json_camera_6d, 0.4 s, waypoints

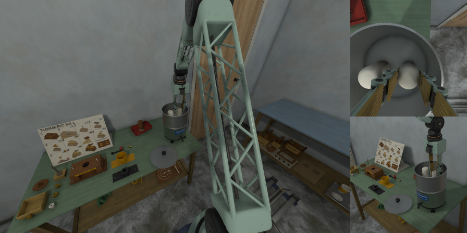R 37 -59 1015, 0 81 59, 94 -20 28, 48. Camera 1588, 0 -81 -59
{"arm": {"position": [0.037, -0.059, 1.015], "rotation": [-0.349, -0.551, 0.758, 0.937, -0.204, 0.283], "gripper": 0.048}}

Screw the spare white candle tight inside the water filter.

{"arm": {"position": [0.037, -0.060, 1.015], "rotation": [-0.348, -0.551, 0.759, 0.937, -0.204, 0.282], "gripper": 0.061}}
